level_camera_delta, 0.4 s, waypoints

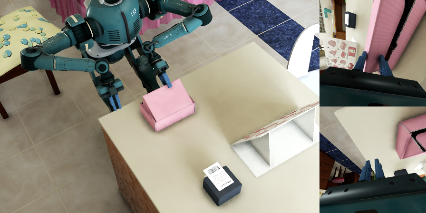R -263 1392 1116, 23 87 -43, 88 0 47, 13. L -25 1413 1253, 44 58 -69, -30 81 50, 36. Base. Camera 1536, -4 78 62, 100 5 0

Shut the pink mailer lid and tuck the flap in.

R501501500499500500500 L496515509524499515510
